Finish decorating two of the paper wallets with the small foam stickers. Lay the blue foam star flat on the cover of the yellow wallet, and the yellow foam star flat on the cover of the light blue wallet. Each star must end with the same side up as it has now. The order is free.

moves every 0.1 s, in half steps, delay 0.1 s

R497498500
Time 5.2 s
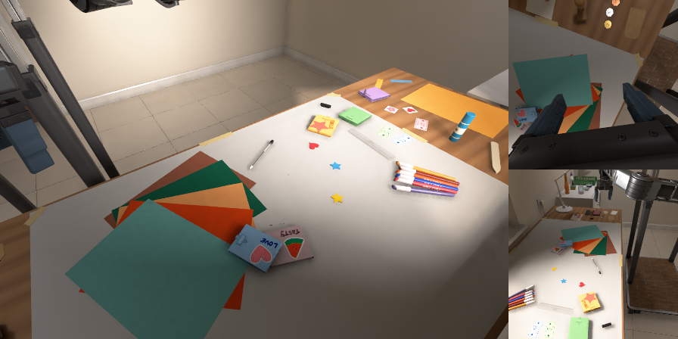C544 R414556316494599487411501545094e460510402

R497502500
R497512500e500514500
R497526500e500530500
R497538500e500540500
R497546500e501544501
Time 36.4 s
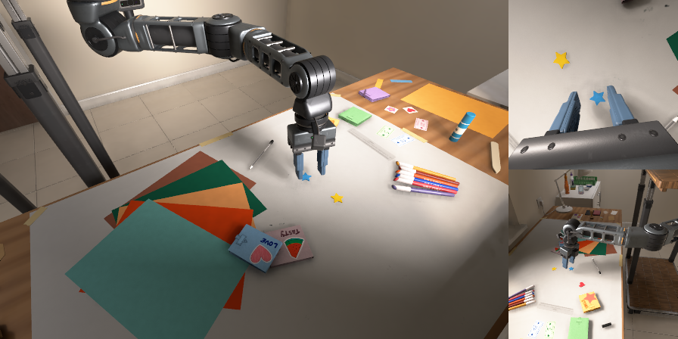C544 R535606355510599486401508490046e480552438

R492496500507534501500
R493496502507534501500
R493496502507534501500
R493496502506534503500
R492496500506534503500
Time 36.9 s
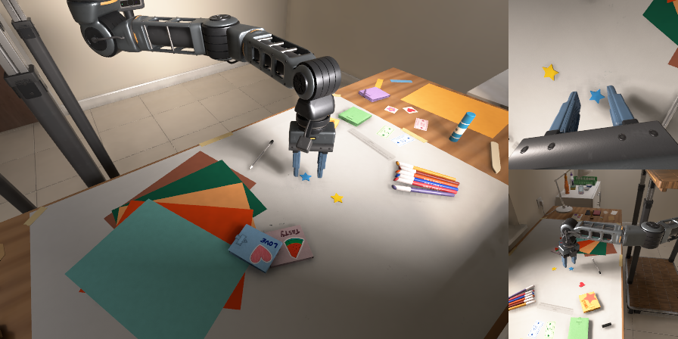C544 R533606355504599490403506523046e478552434

R493498502507534501500
R493498502507534501500
R493496502507532501500
R494496500506530500500
R494498500504526501500
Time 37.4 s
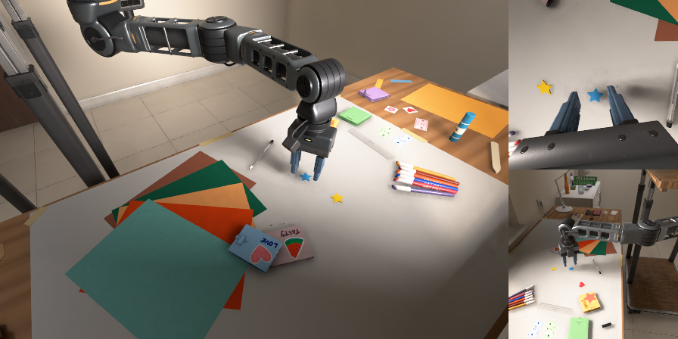C544 R532607355501600496415503552046e477552429

R494498503504522501500
R494496500504518501500
R496496502503514500500
R496496502503510500500
R497496500503508500500
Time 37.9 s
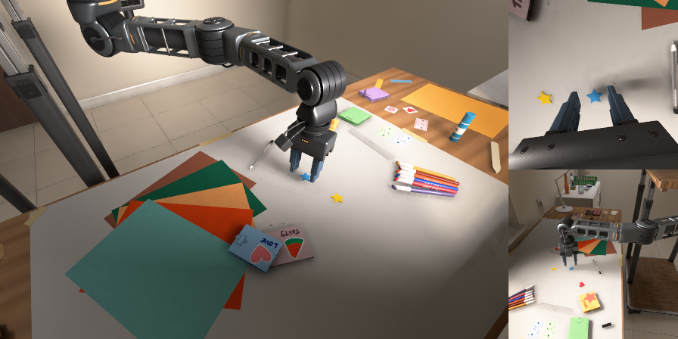C544 R531607355500600499424500565046e476551427

hold
hold
hold
R497506503500502500492
R497516506
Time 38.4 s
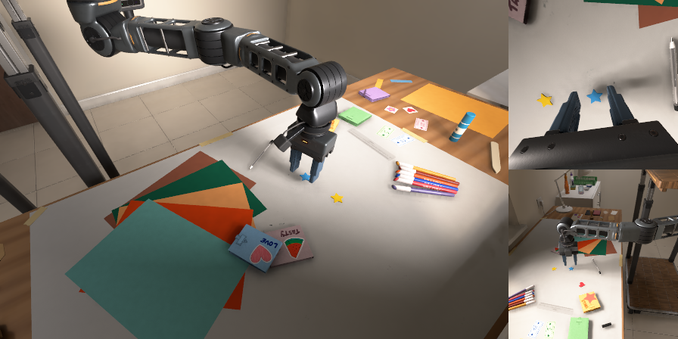C544 R531608355500600500426500567046e475552426

R499518504
R497514500
R497510500
R497506500
R497504500
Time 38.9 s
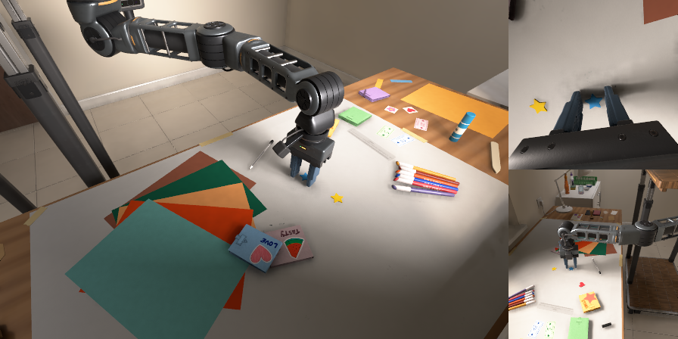C544 R531612356499600500426500567038e476554427

R497502500
hold
hold
R499498501500500500497
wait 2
R499498501500500500496
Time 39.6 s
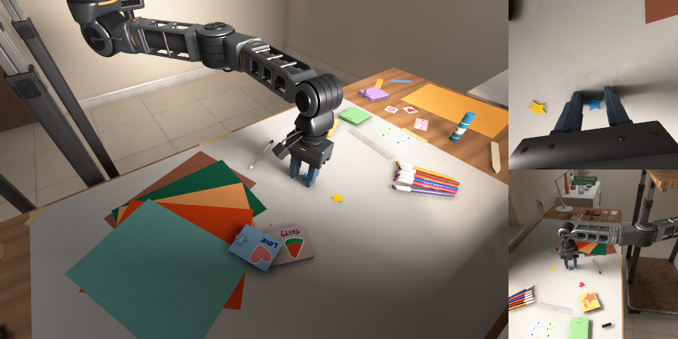C544 R531613356500600500426500568035e476555427

hold
R497498500500500500497
hold
hold
R497496500
R497492500
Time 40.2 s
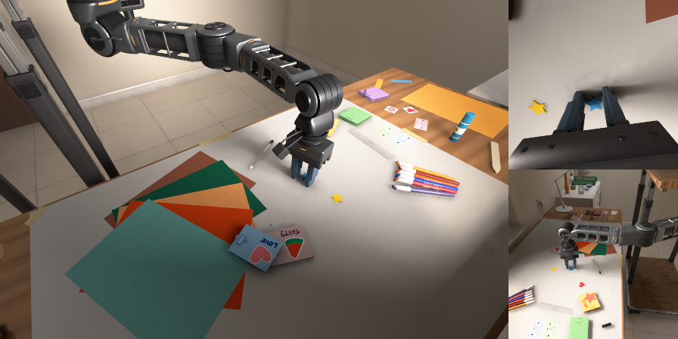C544 R531613356500600500426500568032e476555427

R497488500500500500496
R499486501500500500509
R499486501
R497488500
hold
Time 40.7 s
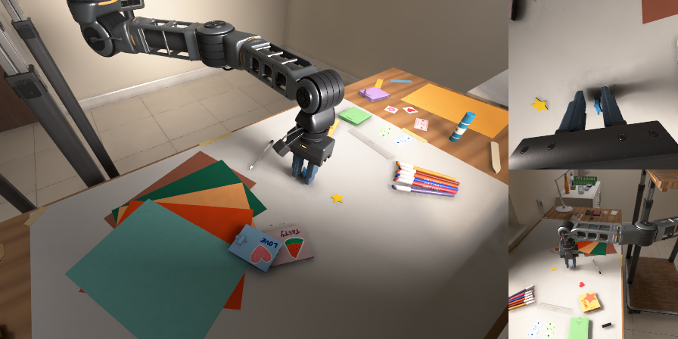C544 R531611356500600500426500568028e476553427

hold
hold
hold
hold
hold
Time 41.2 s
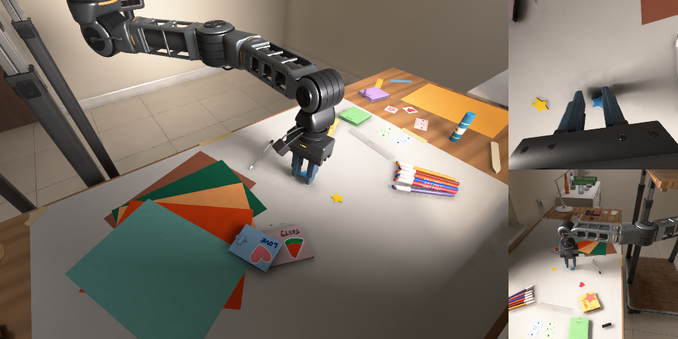C544 R531611356500600500426500568030e476553427

hold
hold
R497494500500496500516
R497492500500490500500
R497490500500484500500
